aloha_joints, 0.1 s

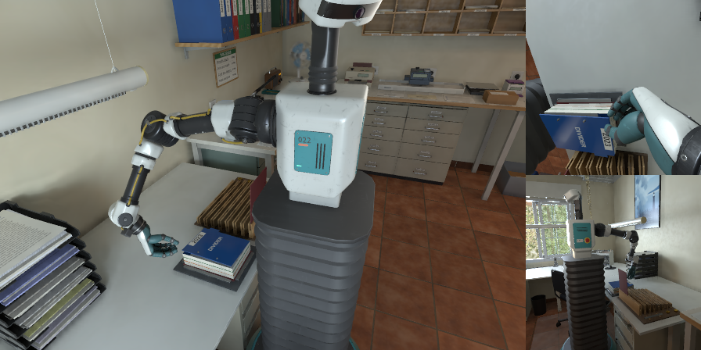R joints -49 77 82 115 -62 15, 65 -493 108, -55 74 -39, 39 -18 -90, 15, tips 15 32 124, 21 61 125, 4 62 125, -12 62 122, -27 63 109. Torso joints 439. Base. Camera 679 103 864, -80 -31 -51, -34 94 -4
[-0.856, 1.346, 1.431, 2.004, -1.090, 0.264, 0.15, 0.015, 0.032, 0.124, 0.021, 0.061, 0.125, 0.004, 0.062, 0.125, -0.012, 0.062, 0.122, -0.027, 0.063, 0.109, 0.439, 0.000, 0.000, 0.000]

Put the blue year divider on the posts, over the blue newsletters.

[-0.810, 1.394, 1.522, 2.043, -1.077, 0.099, 0.15, 0.015, 0.032, 0.124, 0.021, 0.062, 0.125, 0.004, 0.062, 0.125, -0.012, 0.062, 0.122, -0.027, 0.063, 0.109, 0.439, 0.000, 0.000, 0.000]
